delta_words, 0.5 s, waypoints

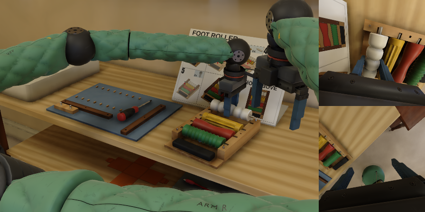R 258 362 704, 0 100 1, 47 1 -88, 110. L 243 546 1077, 0 100 0, -63 0 -78, 38. Base. Camera 611, 0 44 90, 100 0 0

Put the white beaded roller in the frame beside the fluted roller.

R near 1 tipaway 0 L down 10 away 1 tipaway 0 close 38 B500500500
